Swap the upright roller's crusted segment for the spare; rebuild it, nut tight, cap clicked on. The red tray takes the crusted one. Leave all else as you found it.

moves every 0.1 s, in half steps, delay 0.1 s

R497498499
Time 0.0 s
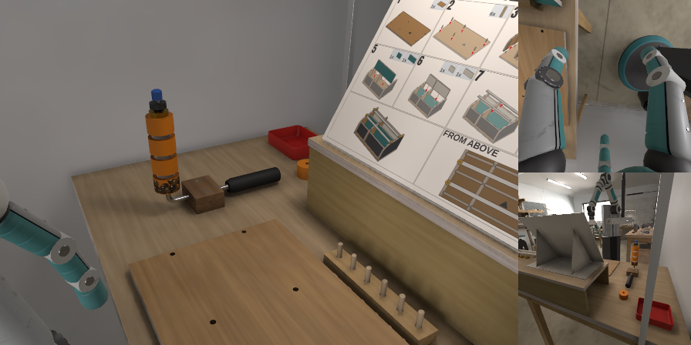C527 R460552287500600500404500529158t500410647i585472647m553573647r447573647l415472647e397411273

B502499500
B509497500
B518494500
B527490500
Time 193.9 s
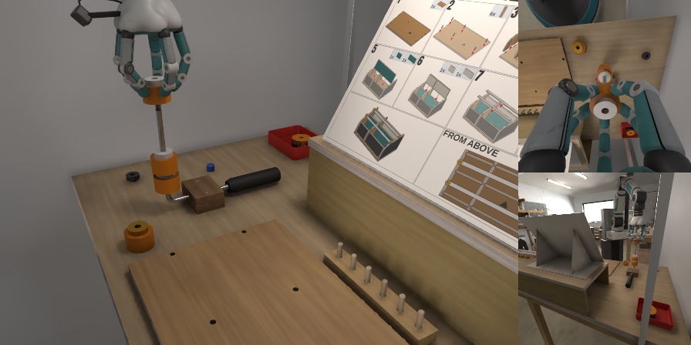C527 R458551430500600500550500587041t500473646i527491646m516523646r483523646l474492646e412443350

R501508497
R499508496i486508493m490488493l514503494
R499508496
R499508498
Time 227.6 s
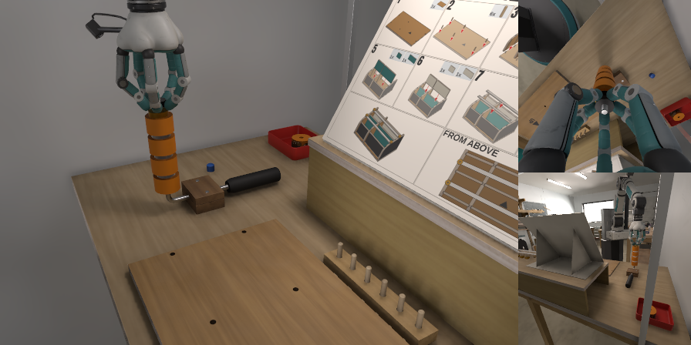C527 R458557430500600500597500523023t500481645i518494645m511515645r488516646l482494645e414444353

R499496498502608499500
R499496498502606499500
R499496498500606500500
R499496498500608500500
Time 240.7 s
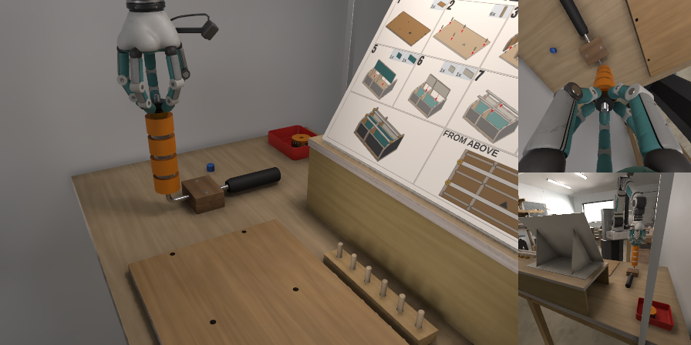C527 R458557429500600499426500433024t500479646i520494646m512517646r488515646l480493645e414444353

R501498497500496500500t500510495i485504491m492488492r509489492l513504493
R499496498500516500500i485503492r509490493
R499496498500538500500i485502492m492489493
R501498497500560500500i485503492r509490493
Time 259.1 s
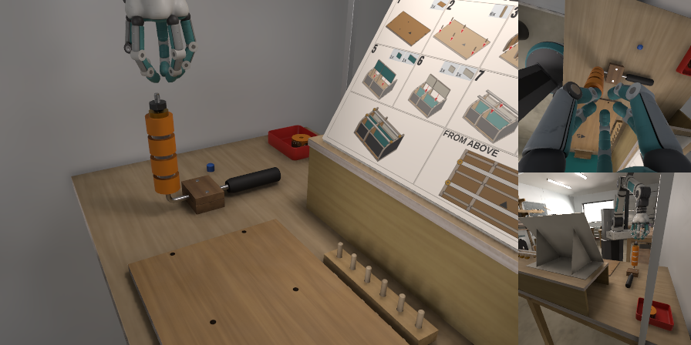C527 R462547441500600500598500481030t500477646i522493646m514519646r487519646l478493646e417449360

R524568566502486499500t500499500
R522574560502486499500
R519578553502486499500
R518582549502486499500
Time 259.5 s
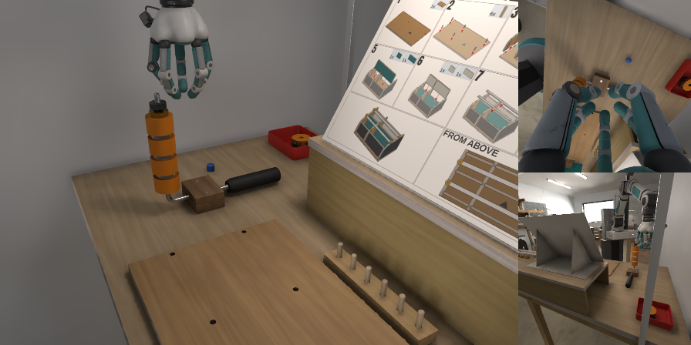C527 R467563455499600499600501492032t500476646i523493647m514519646r486519646l478492646e424462374

R516586545502486499500
R516588543502486499500
R515588541502488499500
R513588538502488499500
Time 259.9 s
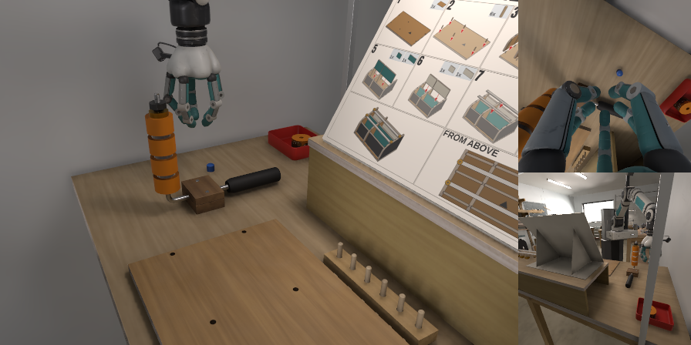C527 R470582466499600500600501502032t500476646i523493647m514519646r486519646l478492646e429478385

R513586531502486499500
R511580526502488499500
R505560515502492499500
R502540506
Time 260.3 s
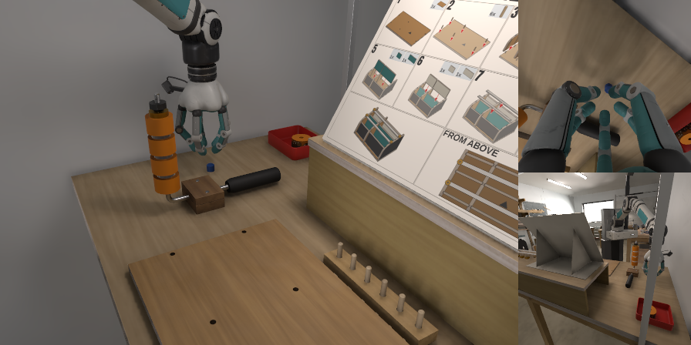C527 R473600473499600500599501511032t500476646i523493647m514519646r486519646l478492646e432492392

R500518500
R501504496500500500500
hold
hold
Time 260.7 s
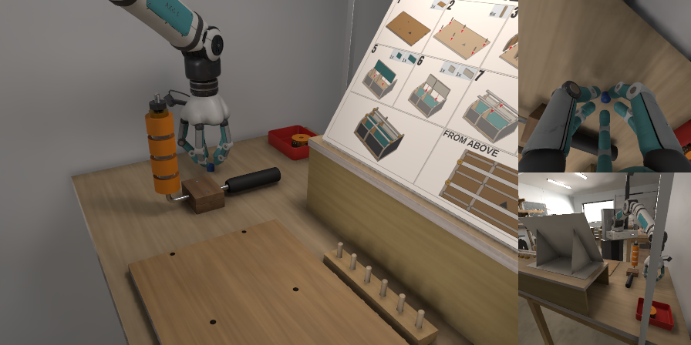C527 R473604473499600500599501512032t500476646i523493647m514519646r486519646l478492646e432494392

R499498498
hold
R499500498
R502508499
R504516499
R504520499
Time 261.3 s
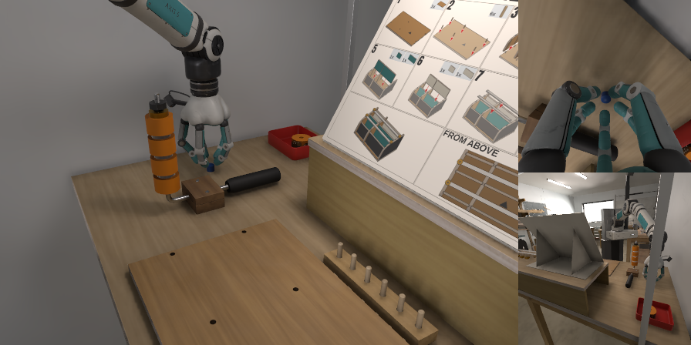C527 R473605473499600500599501512032t500476646i523493647m514519646r486519646l478492646e432496393

R501520497
R501512497
hold
hold
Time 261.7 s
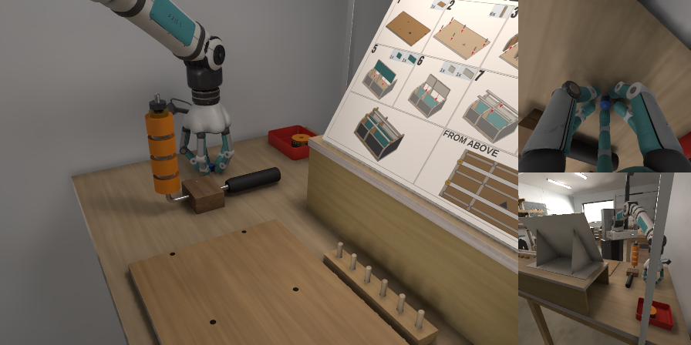C527 R474609473499600500599501512032t500476646i523493647m514519646r486519646l478492646e433498393

Rt500502500i498501500m499499500r501499500l501501500
Rt500505500i495502500m497496500r503496500l504502500
Rt500508500i492503500m495493500r505493500l508503500
Rt500505500i495501500m497496500r503496500
Rt500505500i495502500m497496500r503496500
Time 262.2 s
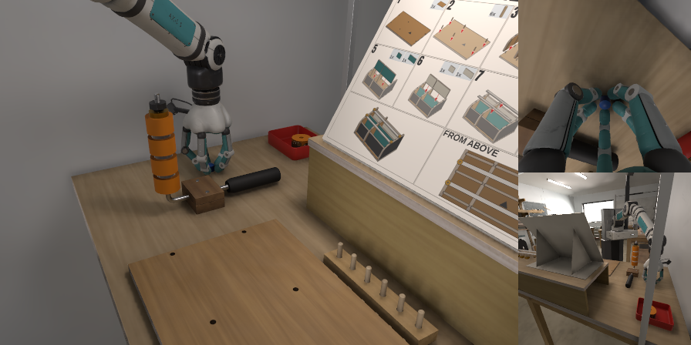C527 R474609473499600500599501512021t500482647i518495647m511515647r489515647l482494647e433498393

Rt500501499i498500499m499499499r501498499l501500499
Rt500507496i489503494m493491494r506491494l509503494
R499498498t500515491i478507485m486482485r513481485l521507486
Rt500523485i469510475m481474476r519474475l531510476
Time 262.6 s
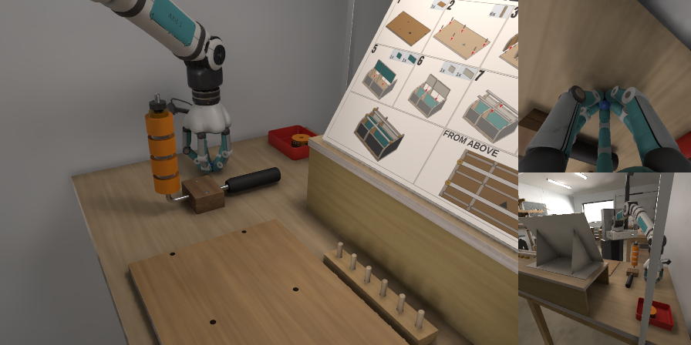C527 R474609473499600500599501512014t500485645i514495646m509512645r491512646l486495645e433498393

Rt500523484i469511474m481474475r519474475l531510475
hold
Rt500522485m481475476l530508476
hold
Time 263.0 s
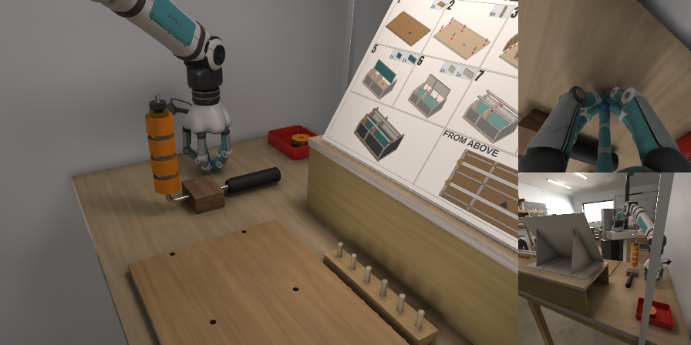C527 R474609473499600500599501512011t500487645i513496645m508511645r492511645l487497645e433498393

Ri470510475
hold
R499496498
R499484498
R499468496
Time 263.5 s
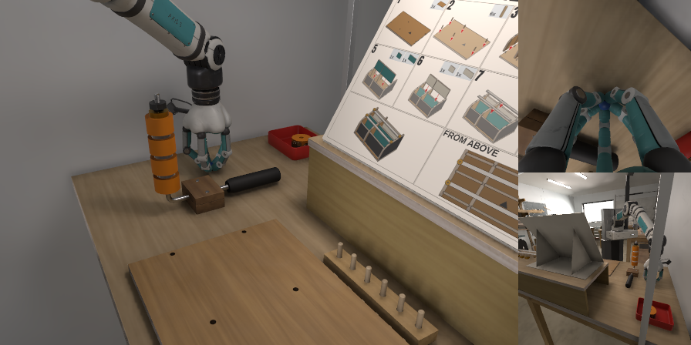C527 R474608473499600500599501512011t500487645i513496645m508511645r492511645l487496645e433497393

R498446488
R494430477
R489414468
R486408460
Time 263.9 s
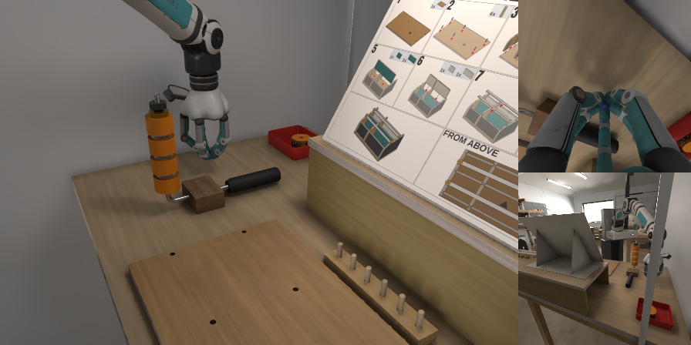C527 R473596470500600500599500512011t500487645i513496645m508511645r492511645l487496645e430484388

R484406455
R483408453
R482410451
R481412447
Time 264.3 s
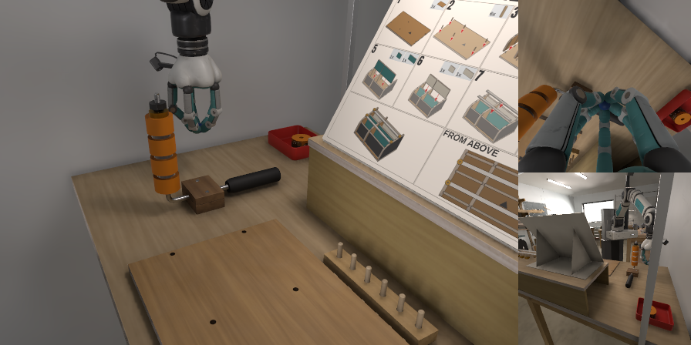C527 R469576461500600501599500512011t500487645i513496645m508511645r492511645l487496645e426467378

R480414444
R478416440
R477420436
R478426432
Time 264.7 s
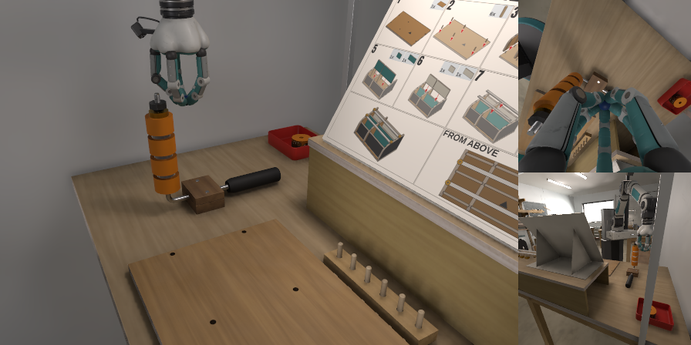C527 R465558448500600501599500512011t500487645i513496645m508511645r492511645l487496645e419452364

R477436430
R475450430
R479474442
R484494457
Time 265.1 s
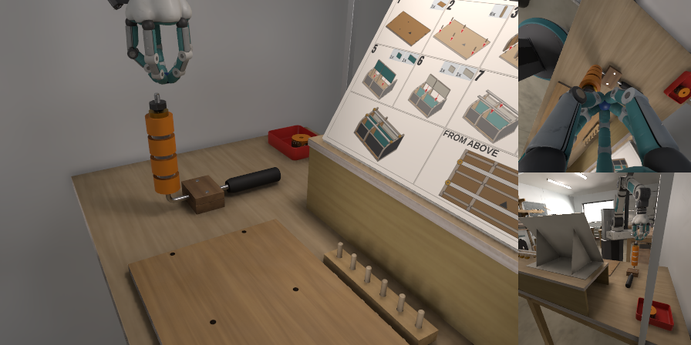C527 R460546434500600501599500512011t500487645i513496645m508511645r492511645l487496645e413443351

R493512475
R498520488
R501514496t500522484m482474476r519475476l530508476
hold
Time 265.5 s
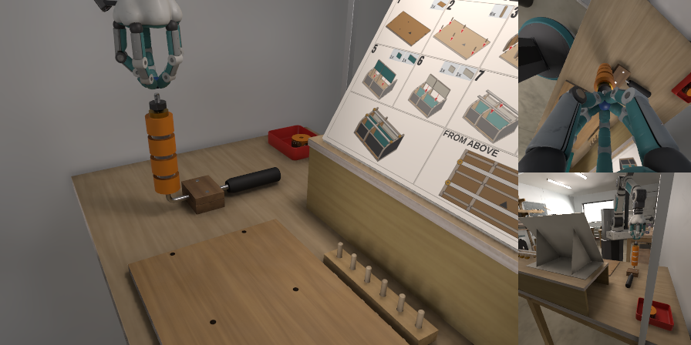C527 R458549429499600500599501512011t500487645i513496645m508511645r492511645l487496645e412443350

R499498498
hold
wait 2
R499500498
R499504498
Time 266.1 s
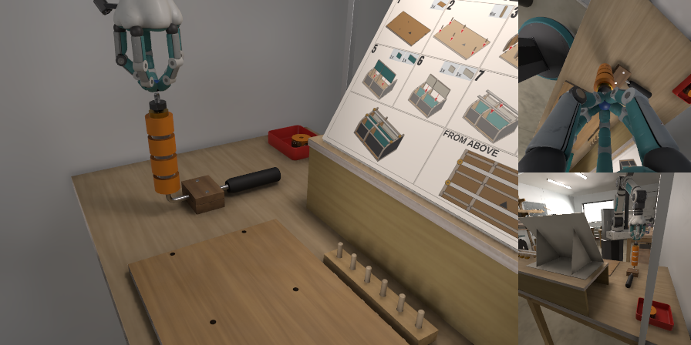C527 R458549430499600500599501512011t500487645i513496645m508511645r492511645l487496644e412443350

R501508496
R501508496
R499508498
R499508498
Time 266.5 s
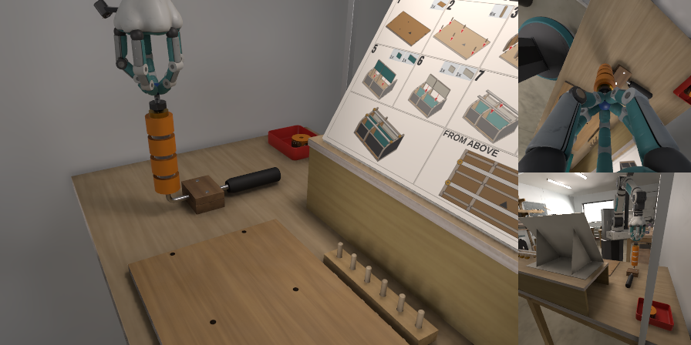C527 R458551429499600500599501512011t500487645i513496645m508511645r492511645l487496644e413443350

R501506497i469509475m481475476l530507476
R501502497
hold
hold
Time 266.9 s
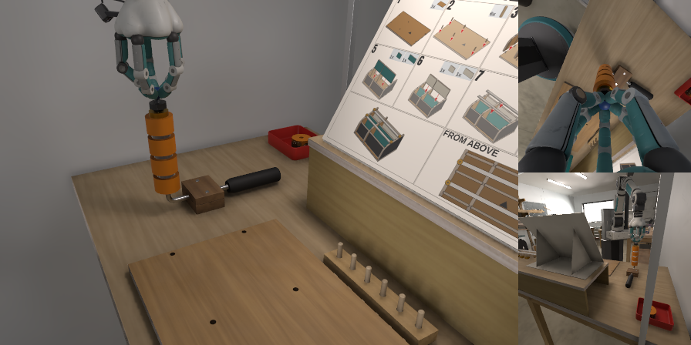C527 R458552429499600500599501512011t500487645i513496645m508511645r492511645l487495644e413443351

R499500498t500531474i460512459m475467461r524466461l539512461
R499504498t500533471i458513454m474465456r526465456l541513456
R499508498i457513454m474465455l542513455
R501508497
R501508497i458511455m474464455r526464455l541514456
